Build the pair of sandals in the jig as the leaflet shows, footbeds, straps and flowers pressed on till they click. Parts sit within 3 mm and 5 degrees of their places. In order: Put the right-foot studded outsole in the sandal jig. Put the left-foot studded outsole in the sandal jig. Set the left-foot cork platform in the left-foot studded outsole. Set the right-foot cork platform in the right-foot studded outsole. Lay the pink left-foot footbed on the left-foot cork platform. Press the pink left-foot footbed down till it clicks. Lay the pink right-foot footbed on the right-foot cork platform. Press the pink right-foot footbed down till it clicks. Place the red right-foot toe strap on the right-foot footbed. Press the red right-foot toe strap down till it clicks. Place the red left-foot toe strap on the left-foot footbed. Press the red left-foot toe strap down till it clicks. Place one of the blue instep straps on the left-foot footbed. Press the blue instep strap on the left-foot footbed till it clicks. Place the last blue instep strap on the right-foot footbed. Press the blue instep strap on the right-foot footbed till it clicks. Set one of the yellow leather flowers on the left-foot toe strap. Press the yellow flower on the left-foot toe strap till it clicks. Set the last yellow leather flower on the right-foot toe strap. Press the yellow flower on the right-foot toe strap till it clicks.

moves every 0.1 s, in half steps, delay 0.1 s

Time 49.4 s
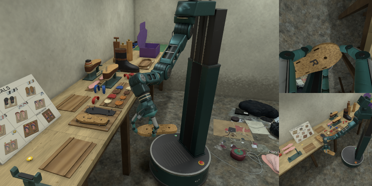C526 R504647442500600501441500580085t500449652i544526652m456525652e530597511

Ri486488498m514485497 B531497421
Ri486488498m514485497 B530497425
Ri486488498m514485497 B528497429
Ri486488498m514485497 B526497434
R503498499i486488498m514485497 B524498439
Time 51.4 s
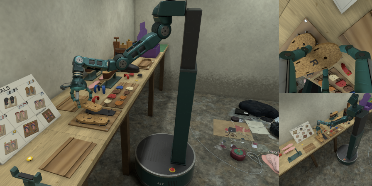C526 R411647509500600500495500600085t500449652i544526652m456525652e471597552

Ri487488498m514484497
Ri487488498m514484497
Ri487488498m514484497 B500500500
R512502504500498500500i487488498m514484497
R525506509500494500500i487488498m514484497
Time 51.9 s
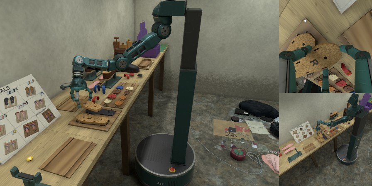C526 R411647510500600500495500600085t500449652i544526652m456525652e471597552

R541512513500484500500i487488498m514484497
R550516516500476500500i487488498m514484497
R549522515500474500500i487488498m514484497
R541524513501474498500i487488498m514484497
R531522510501480498500i487488498m514484497
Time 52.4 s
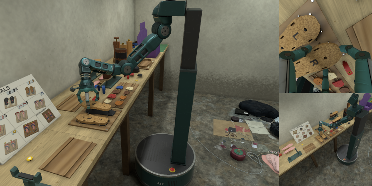C526 R423651513500600500477500597085t500449652i544526652m456525652e478607555

R519520506500488500500i487488498m514484497
R510514503i487488498m514484497
R502506501501498498500i487488498m514484497
R500502500501500498500i487488498m514484497
Ri487488498m514484497
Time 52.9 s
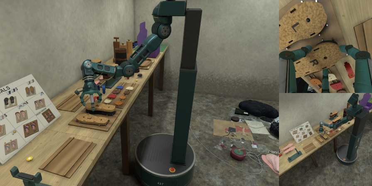C526 R426655514500600501469499595085t500449652i544526652m456525652e481610556

Ri487488498m514484497
R499502502i487488498m514484497
R500506504i487488498m514484497
R499508506500502500500i487488498m514484497
R499510506i487488498m514484497
R499510506499502502500i488488498m514484497
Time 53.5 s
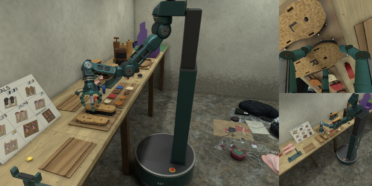C526 R426656515500600501470499595085t500449652i544526652m456525652e481610556

R498510504i488488498m514484497
R499510502i488488498m514484497
R499510502i488488498m514484497
R500510500i488488498m514484497
R500510500i488488498m514484497
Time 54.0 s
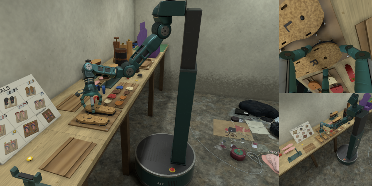C526 R426659516499600500471499596085t500449652i544526652m456525652e482611557

R500510500i488488498m514484497
R500508500i488488498m514484497
Ri488488498m513484497
Ri488488498m513484497
Ri488488498m513484497
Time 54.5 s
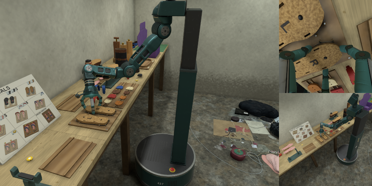C526 R426661516499600500471499596085t500449652i544526652m456525652e482612557

Ri488489498m514487497
Rt500506499i494495499m506493499
Rt500499500i500500501m500500501
Ri501500500m499500500
Rt500499500i501501500m499501500
Rt500499500i502501500m499501500
Rt500497500i503502500m497501500
Rt500495500i504502500m496502500
hold
Rt500498500
hold
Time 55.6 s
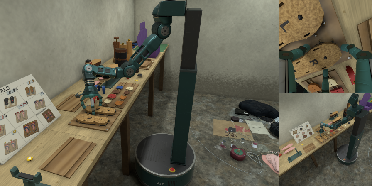C526 R426661516499600500471499596098t500442652i550529652m451528652e482612557

R500484500
R499456502t500501500i499500500m501499500
R501424512500506500500t500506500i496497500m505497500
R500398530500512500500
R498392554497522501500i496497500m505497500
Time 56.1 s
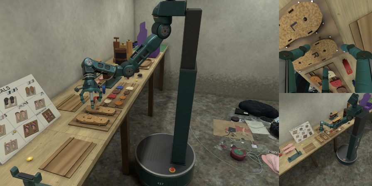C526 R426649518499600500474500596092t500446652i548528652m453527652e481611557

R499402577493536505500t500505500i496497500m504498500
R499418598487546507500t500501500i499499500m501499500
R500430609485552508500t500505500i493496500m506496500
R500442618485554508500t500502500i498499500m501499500
R501452621487554507500t500505500i494497500m506497500
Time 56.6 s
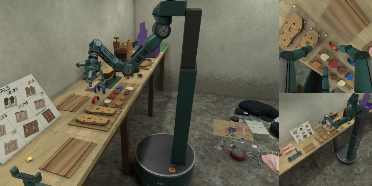C526 R425625542491599491512510599079t500451652i542524652m459524652e480614569

R500460623491552504500t500499500i501500500m499501500
R497466623494550503500t500499500
R498472626495550502500
R498476626498550499500
R498480626499548497500
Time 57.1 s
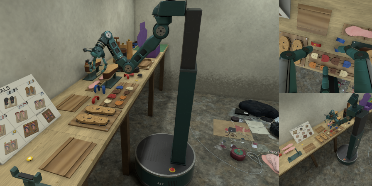C526 R425615576482598490557519580079t500452652i541524652m459524652e483616588

R498484626500548496500
R497488628502548492500
R495492627504546488500
R494496629504546484500
R494498629503544477500
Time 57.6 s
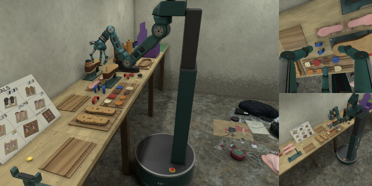C526 R424612612487599497587513547079t500452652i542524652m459524652e482611604

R497502628502546479500
R497506628500548487500
R497512628501550494500
R497518628503550499500
R496528625502550501500
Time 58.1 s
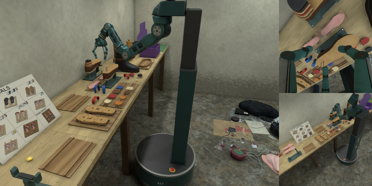C526 R423613648501600499600499503079t500452652i542524652m459524652e480601619

R496538621502548501500
R497554598504540502500
R498570567504528502500
R497570535502514501500
R497558510
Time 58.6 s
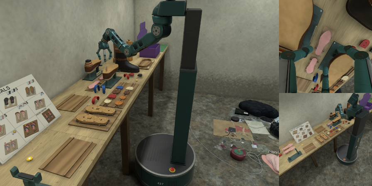C526 R423627674500600499594499467079t500452652i542524652m459524652e484597628

R498540499
hold
R498502499502500501500
hold
hold
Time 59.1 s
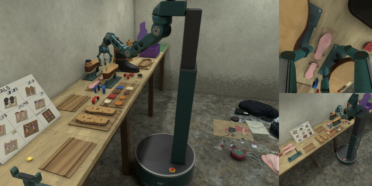C526 R423634675500600500594500466079t500452652i542524652m459524652e485599627

R500512500
R502528501500498500500
R502536501
R501532503
R501524503
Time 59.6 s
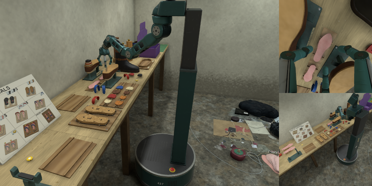C526 R423640675500600500594500467079t500452652i542524652m459524652e486601626

R500516500
R501510498
hold
R500500500
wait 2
R500504500
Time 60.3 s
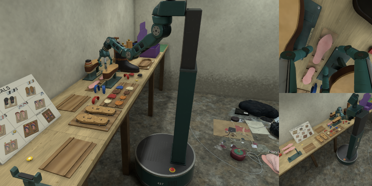C526 R423643675500600500594500467079t500452652i542524652m459524652e487602626

R500508500
R500510500
R500510500
R500512500
R500512500
